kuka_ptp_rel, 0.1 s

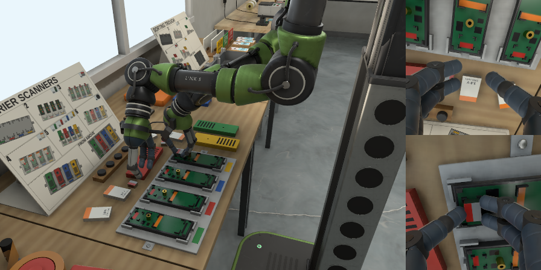R joints -48 7 68 -36 -52 -115, 417 75 36, -2 0 -100, -100 0 2, 14, tips 0 -16 145, 12 15 146, -12 15 146. L joints -2 -3 91 -40 -93 -83, 435 280 107, 0 0 -100, -9 100 0, 27, tips 0 22 145, 12 -21 146, -12 -22 146. Torso joints 816. Base. Camera 61 880 623, 28 -81 -52, -95 -33 0

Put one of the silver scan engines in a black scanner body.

R: GRIP(0.0)
R: SET_thumb({thumb_x 0.0, thumb_y -1.2, thumb_z 0.0})
L: GRIP(26.7)
